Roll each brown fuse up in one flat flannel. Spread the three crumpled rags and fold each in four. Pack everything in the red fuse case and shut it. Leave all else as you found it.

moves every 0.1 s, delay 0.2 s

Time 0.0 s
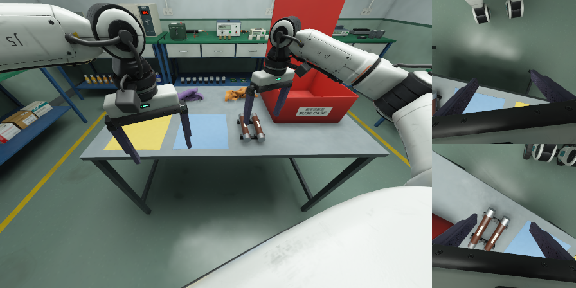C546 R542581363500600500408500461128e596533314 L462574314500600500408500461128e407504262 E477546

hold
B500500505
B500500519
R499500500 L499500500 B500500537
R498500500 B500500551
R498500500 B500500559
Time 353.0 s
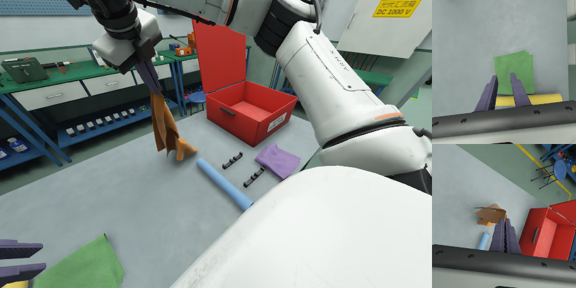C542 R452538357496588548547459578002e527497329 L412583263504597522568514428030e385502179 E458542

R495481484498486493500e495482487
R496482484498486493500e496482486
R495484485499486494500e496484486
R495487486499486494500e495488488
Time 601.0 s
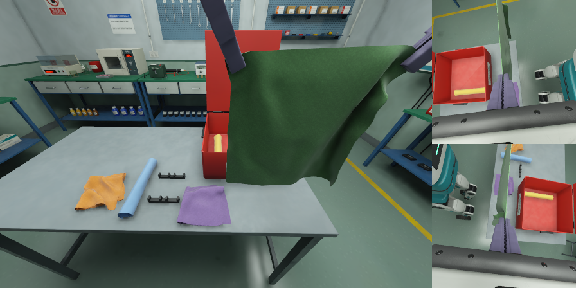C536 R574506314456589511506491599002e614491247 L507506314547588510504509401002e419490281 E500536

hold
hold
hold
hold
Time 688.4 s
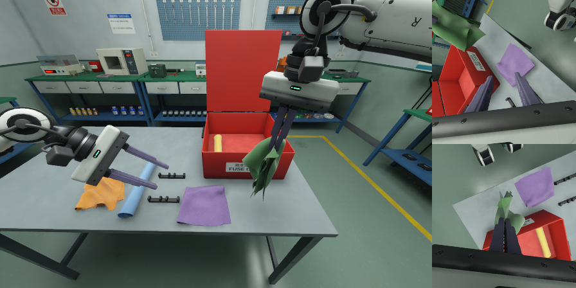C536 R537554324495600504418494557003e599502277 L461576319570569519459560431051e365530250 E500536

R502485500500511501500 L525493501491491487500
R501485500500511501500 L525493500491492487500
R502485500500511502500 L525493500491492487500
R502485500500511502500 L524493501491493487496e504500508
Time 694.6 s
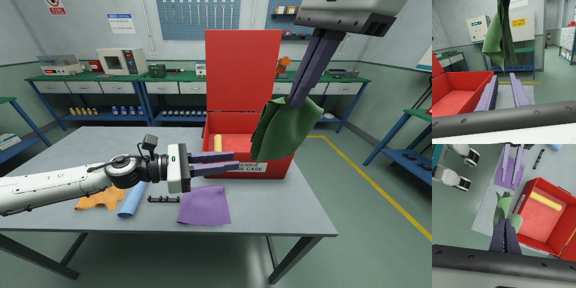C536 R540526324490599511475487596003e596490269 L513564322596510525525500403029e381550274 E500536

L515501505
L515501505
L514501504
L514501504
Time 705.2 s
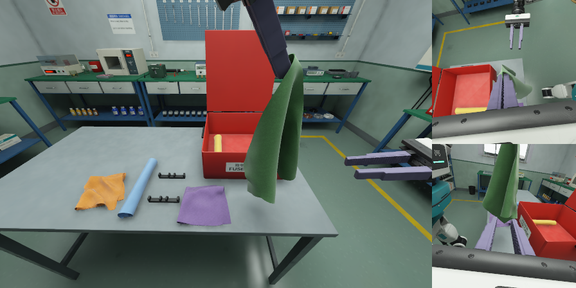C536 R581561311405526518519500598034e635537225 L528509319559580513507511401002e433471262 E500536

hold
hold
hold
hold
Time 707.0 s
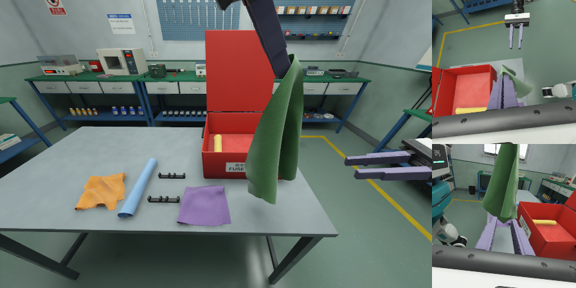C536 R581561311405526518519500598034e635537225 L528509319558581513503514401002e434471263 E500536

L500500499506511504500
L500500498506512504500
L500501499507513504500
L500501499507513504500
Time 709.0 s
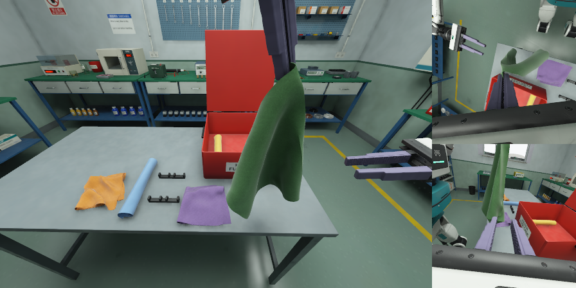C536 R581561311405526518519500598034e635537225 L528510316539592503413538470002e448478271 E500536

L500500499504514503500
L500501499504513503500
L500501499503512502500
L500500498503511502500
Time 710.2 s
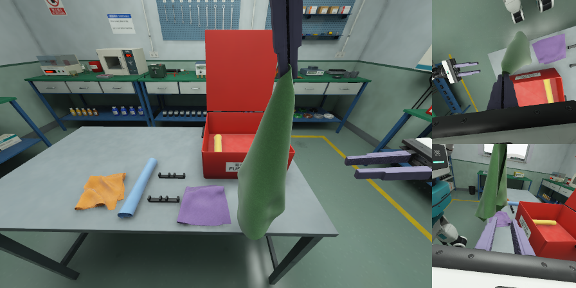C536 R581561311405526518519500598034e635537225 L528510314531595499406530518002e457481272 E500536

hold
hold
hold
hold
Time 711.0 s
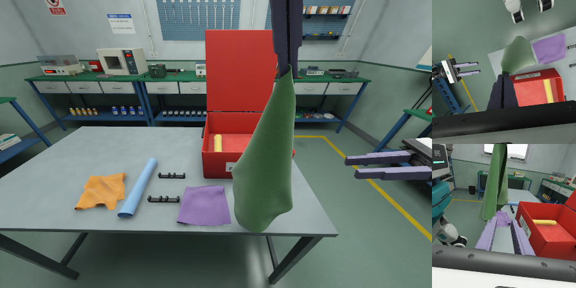C536 R581561311405526518519500598034e635537225 L528510314531595499406530518002e457481272 E500536

hold
hold
hold
hold
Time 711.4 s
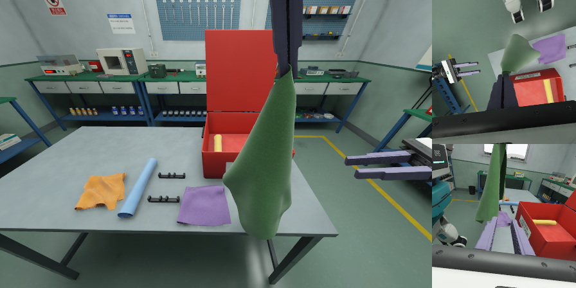C536 R581561311405526518519500598034e635537225 L528510314531595499406530518002e457481272 E500536

hold
hold
hold
hold
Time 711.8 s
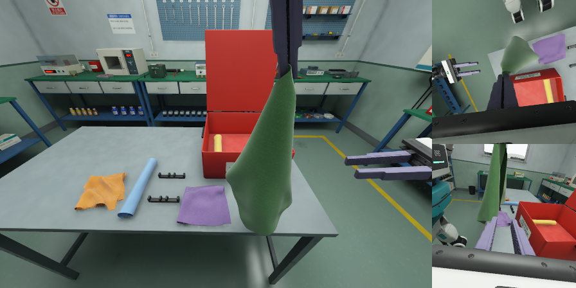C536 R581561311405526518519500598034e635537225 L528510314531595499406530518002e457481272 E500536

hold
hold
hold
hold
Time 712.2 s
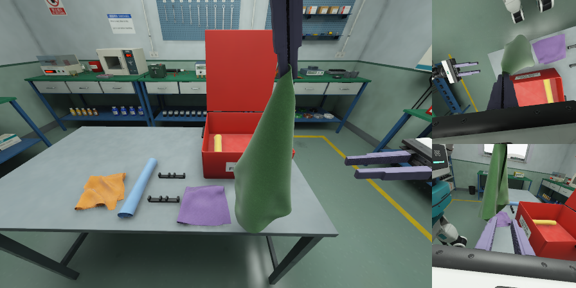C536 R581561311405526518519500598034e635537225 L528510314531595499406530518002e457481272 E500536

hold
hold
hold
hold
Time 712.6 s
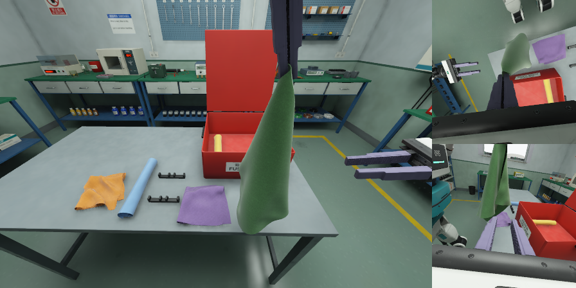C536 R581561311405526518519500598034e635537225 L528510314531595499406530518002e457481272 E500536

hold
hold
hold
hold
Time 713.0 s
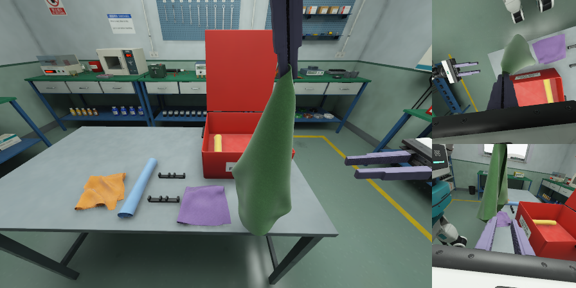C536 R581561311405526518519500598034e635537225 L528510314531595499406530518002e457481272 E500536

hold
hold
hold
hold
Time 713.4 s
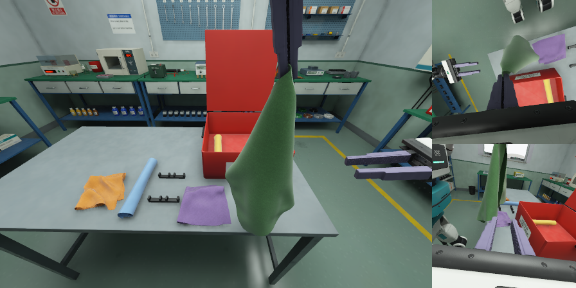C536 R581561311405526518519500598034e635537225 L528510314531595499406530518002e457481272 E500536

hold
hold
hold
hold
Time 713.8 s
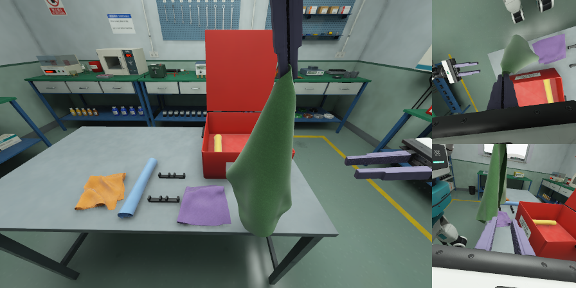C536 R581561311405526518519500598034e635537225 L528510314531595499406530518002e457481272 E500536

hold
hold
hold
hold
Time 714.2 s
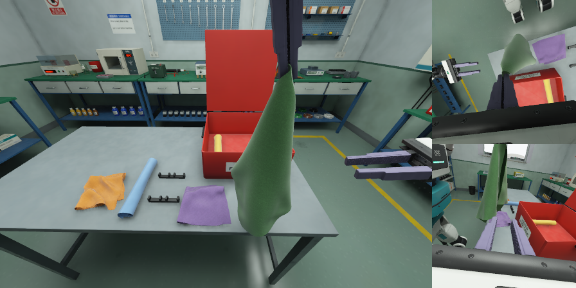C536 R581561311405526518519500598034e635537225 L528510314531595499406530518002e457481272 E500536

hold
hold
hold
hold
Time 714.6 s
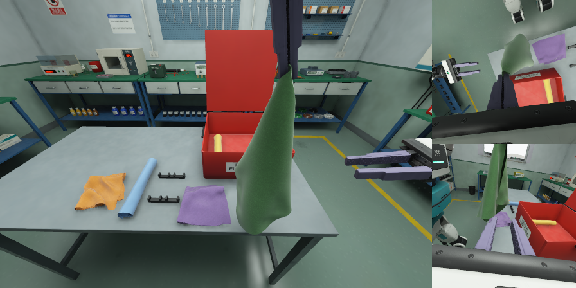C536 R581561311405526518519500598034e635537225 L528510314531595499406530518002e457481272 E500536

hold
hold
hold
hold
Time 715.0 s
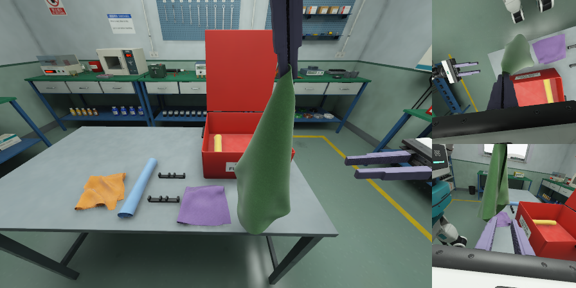C536 R581561311405526518519500598034e635537225 L528510314531595499406530518002e457481272 E500536

hold
hold
hold
hold
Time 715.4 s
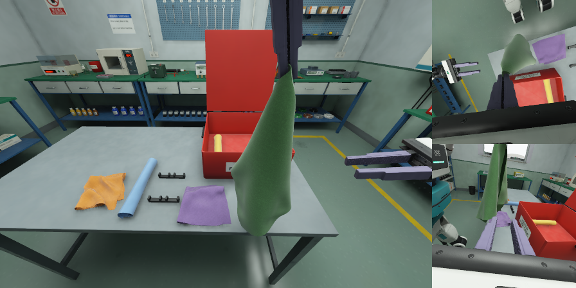C536 R581561311405526518519500598034e635537225 L528510314531595499406530518002e457481272 E500536

hold
hold
hold
hold
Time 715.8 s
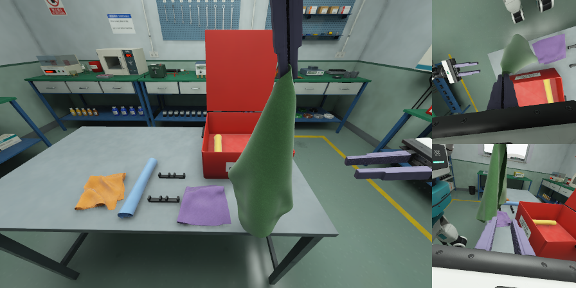C536 R581561311405526518519500598034e635537225 L528510314531595499406530518002e457481272 E500536

hold
hold
hold
hold
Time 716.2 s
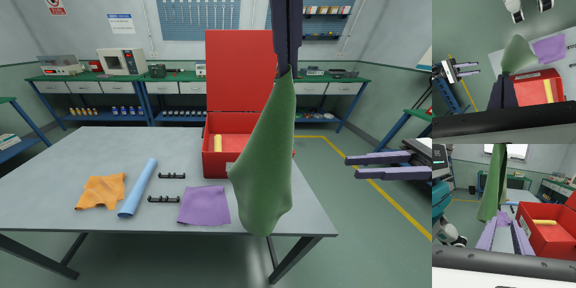C536 R581561311405526518519500598034e635537225 L528510314531595499406530518002e457481272 E500536

hold
hold
hold
hold
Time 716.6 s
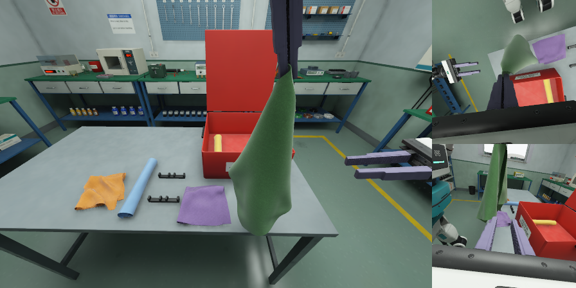C536 R581561311405526518519500598034e635537225 L528510314531595499406530518002e457481272 E500536

hold
hold
hold
hold
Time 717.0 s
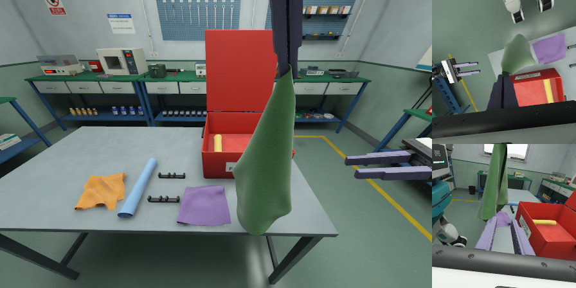C536 R581561311405526518519500598034e635537225 L528510314531595499406530518002e457481272 E500536

hold
R493498502500499500500
R486497503500498499500
R482496503500497498500
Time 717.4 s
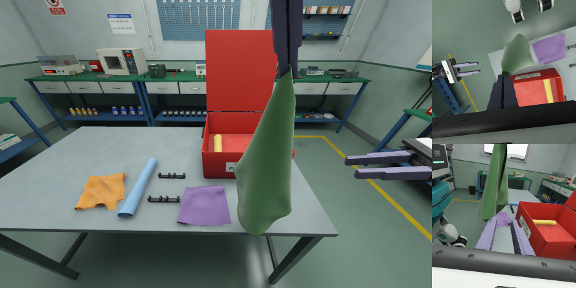C536 R580560311405526517518500598034e635537225 L528510314531595499406530518002e457481272 E500536

R480495503500497498503
R478494504500496498500
R477494504500496498500
R477494504500496497500
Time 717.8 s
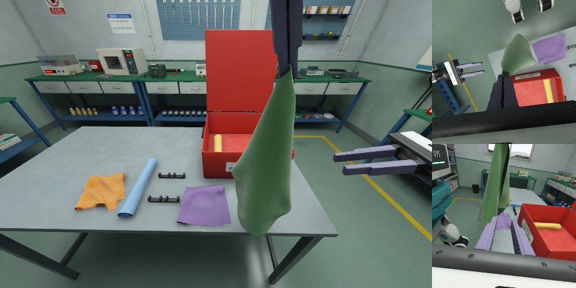C536 R571558313405529512513500599034e635536230 L528510314531595499406530518002e457481272 E500536

R478494504500497497500
R480495504499497498500
R482495503499497499500e496493512
R484496503500498499500
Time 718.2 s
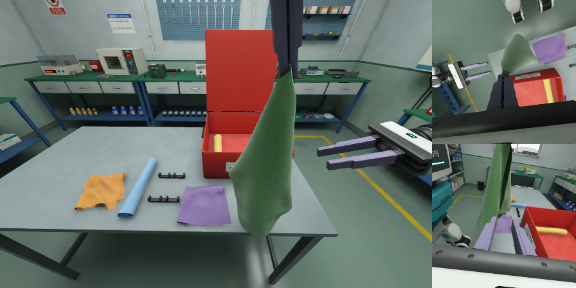C536 R562556315406533507507500600037e634535235 L528510314531595499406530518002e457481272 E500536

R487496502501498499500
R493499501
hold
R500500500
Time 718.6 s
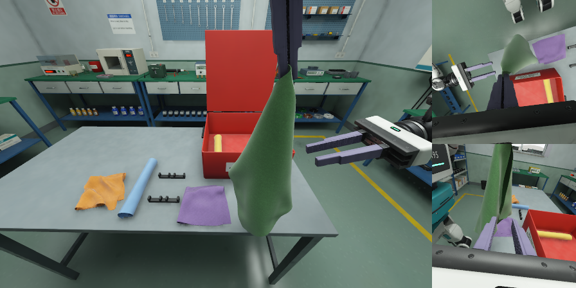C536 R556555316406534504504500600037e633533239 L528510314531595499406530518002e457481272 E500536

hold
hold
hold
hold
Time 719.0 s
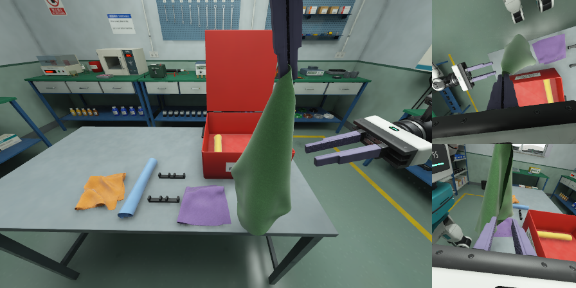C536 R556555316406534504504500600037e633533239 L528510314531595499406530518002e457481272 E500536

hold
hold
hold
R495493501
R489486502500501500500
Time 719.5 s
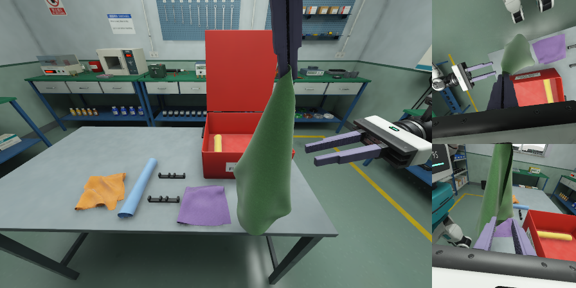C536 R556555316406534504504500600037e633533239 L528510314531595499406530518002e457481272 E500536

R485482502500501501500
R484480502500501501500
R483478503500501501500
R483478504500501502500
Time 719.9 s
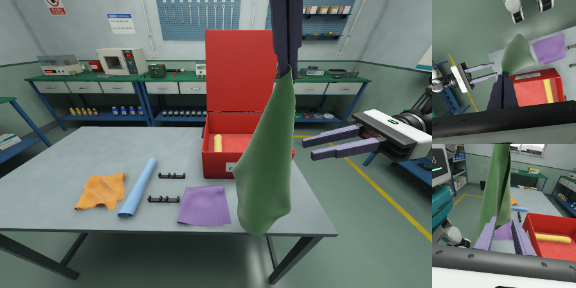C536 R551549316406533505505500600037e632532241 L528510314531595499406530518002e457481272 E500536

R482479503500502502500
R482482502
R484487502
R485491503500500501500
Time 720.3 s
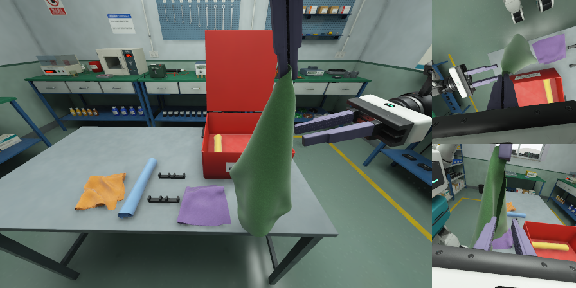C536 R543539318405532507508500600037e631530243 L528510314531595499406530518002e457481272 E500536

R486496502
R487500501
R488503501
R488504501e498496504
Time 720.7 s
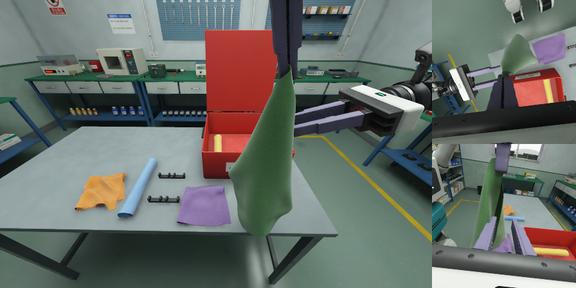C536 R537536319405531507508500600037e630528247 L528510314531595499406530518002e457481272 E500536

R488504501
R489504501
R490505500
R491504500
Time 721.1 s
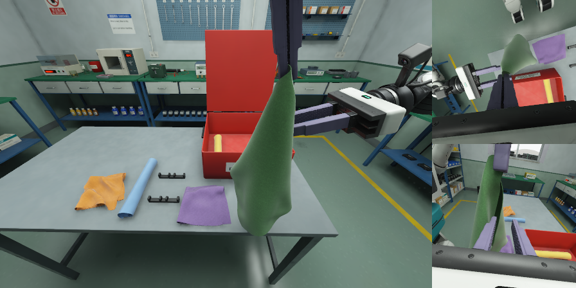C536 R531538319405531507508500600037e629527249 L528510314531595499406530518002e457481272 E500536

R493503501
R494503501
hold
hold
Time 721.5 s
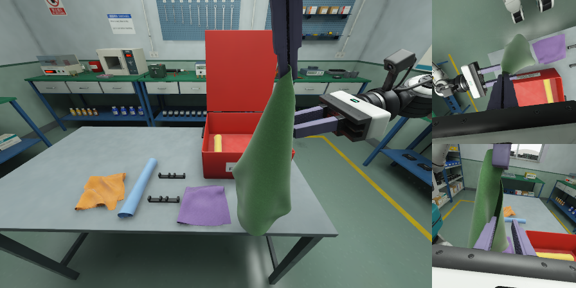C536 R528540320405531507508500600037e629527250 L528510314531595499406530518002e457481272 E500536

hold
hold
hold
hold
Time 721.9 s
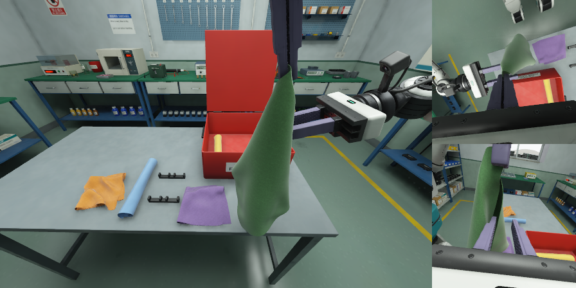C536 R527540320405531507508500600037e629527250 L528510314531595499406530518002e457481272 E500536

hold
hold
hold
hold
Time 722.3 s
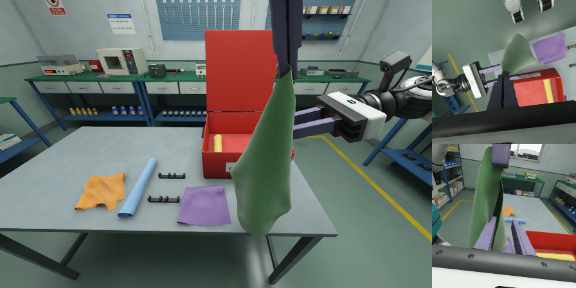C536 R527540320405531507508500600037e629527250 L528510314531595499406530518002e457481272 E500536

hold
hold
hold
hold
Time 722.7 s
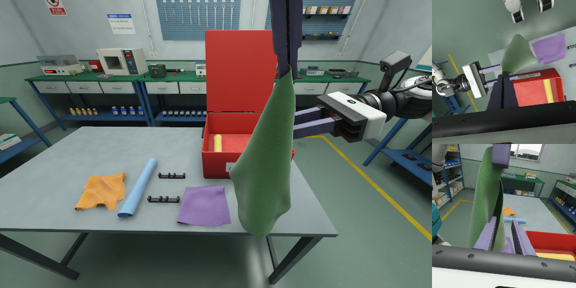C536 R527540320405531507508500600037e629527250 L528510314531595499406530518002e457481272 E500536

hold
R499503501500503500500
R499506502500506500500
R500508503500508501500
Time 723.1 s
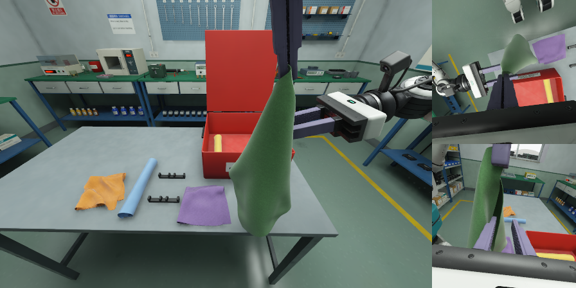C536 R527540320405531509510500600037e629528249 L528510314531595499406530518002e457481272 E500536

R500509503500508501500
R500510503500508501500
R500510502500508501500
R500510501500507501500
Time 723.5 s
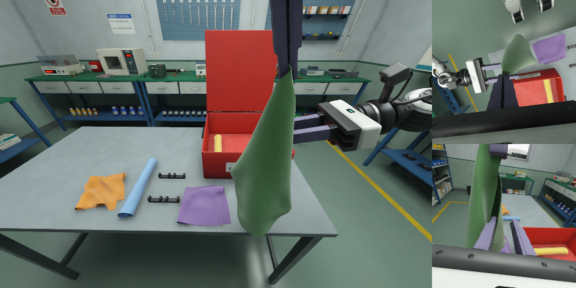C536 R527544321407530520521500598037e631530245 L528510314531595499406530518002e457481272 E500536

R500510500500506500500
R501510500501506500500
R502509500501505501500
R502510500500505501500
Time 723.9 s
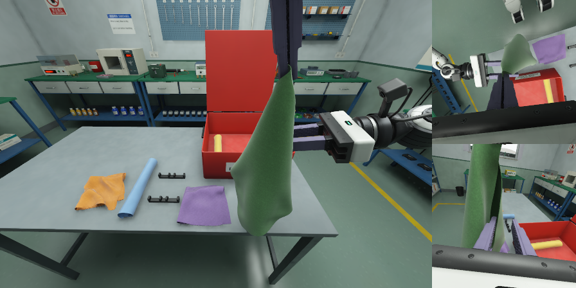C536 R527548321409529530531500595037e632532240 L528510314531595499406530518002e457481272 E500536

R501510500500505501500
R501510499500505501500
R502510499500505501500
R502510500500504501500
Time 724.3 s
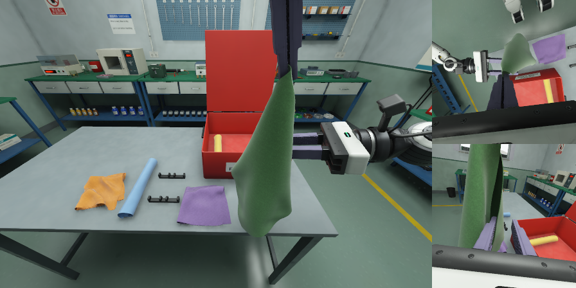C536 R528553321411527537539500592037e633534237 L528510314531595499406530518002e457481272 E500536

R502510500501504500500
R502510500501504500500
R502510499501504501500
R503511499501503501500
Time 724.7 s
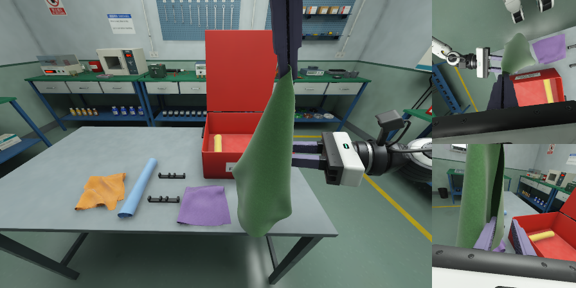C536 R528557321414526543544500590037e634535234 L528510314531595499406530518002e457481272 E500536

R503512499500504501500
R502511499500504502500
R502510499501503502500
R502510499501503501500
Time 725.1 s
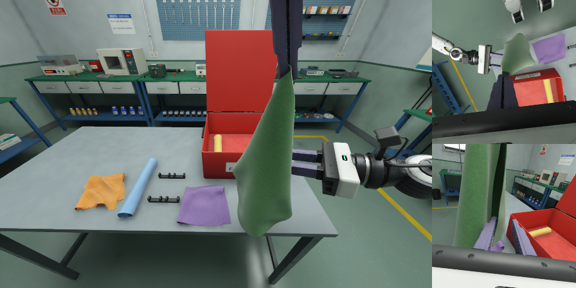C536 R529562321416523548550500587037e634537231 L528510314531595499406530518002e457481272 E500536

R502509499501503501500
R502508499500502501500
R502507499500502501500
hold
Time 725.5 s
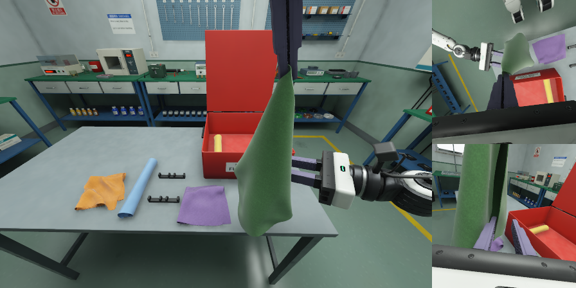C536 R530566320417521552553500585037e635538230 L528510314531595499406530518002e457481272 E500536

hold
R500500500
hold
hold
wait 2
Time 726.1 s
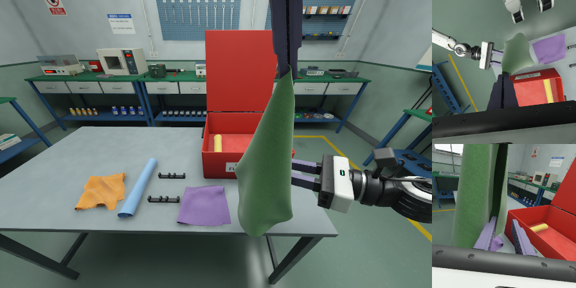C536 R531567320418521553554500584037e635538229 L528510314531595499406530518002e457481272 E500536

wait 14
R502501498500500500496
R504502496500500500490
R505503495
R505504495500500500485
R504503496
